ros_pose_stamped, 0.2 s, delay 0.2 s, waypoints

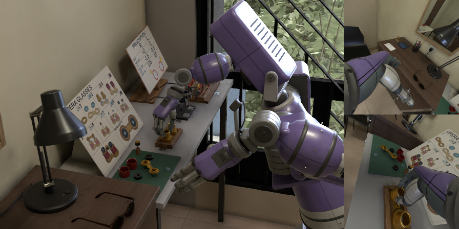R 482 -361 53, -1 -1 -100, 68 73 -1, 23, tips 15 28 124, 24 67 126, 6 66 125, -10 41 60. L 296 363 382, 48 -57 -67, -62 -76 20, 96, tips 15 12 123, 21 -106 124, 4 -106 125, -13 -107 122. Base. Camera 162 1535 1169, 13 -87 -48, -99 -14 -2
right_pose: {position: {x: 0.4819, y: -0.3614, z: 0.0532}, orientation: {x: -0.364, y: -0.931, z: 0.007, w: 0.002}}
right_gripper: {position: 0.0231}
right_thumb: {thumb_x: 0.0153, thumb_y: 0.0281, thumb_z: 0.1244}
right_index: {index_x: 0.0238, index_y: 0.0666, index_z: 0.1256}
right_middle: {middle_x: 0.0065, middle_y: 0.0659, middle_z: 0.1253}
right_ring: {ring_x: -0.0103, ring_y: 0.0413, ring_z: 0.0595}
left_pose: {position: {x: 0.2957, y: 0.3634, z: 0.3824}, orientation: {x: 0.872, y: -0.269, z: 0.342, w: 0.222}}
left_gripper: {position: 0.0960}
left_thumb: {thumb_x: 0.0150, thumb_y: 0.0120, thumb_z: 0.1231}
left_index: {index_x: 0.0211, index_y: -0.1056, index_z: 0.1242}
left_middle: {middle_x: 0.0040, middle_y: -0.1062, middle_z: 0.1253}
left_ring: {ring_x: -0.0126, ring_y: -0.1069, ring_z: 0.1215}
base: {forward: 0.0000, left: 0.0000, turn_left: 0.000}

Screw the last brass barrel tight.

right_pose: {position: {x: 0.4811, y: -0.3629, z: 0.0502}, orientation: {x: -0.706, y: -0.708, z: 0.019, w: -0.012}}
right_gripper: {position: 0.0087}
right_thumb: {thumb_x: 0.0168, thumb_y: 0.0491, thumb_z: 0.1177}
right_index: {index_x: 0.0220, index_y: 0.0565, index_z: 0.1232}
right_middle: {middle_x: 0.0062, middle_y: 0.0562, middle_z: 0.1221}
right_ring: {ring_x: -0.0103, ring_y: 0.0426, ring_z: 0.0561}
left_pose: {position: {x: 0.2963, y: 0.3631, z: 0.3823}, orientation: {x: 0.873, y: -0.269, z: 0.342, w: 0.222}}
base: {forward: 0.0001, left: 0.0000, turn_left: 0.001}
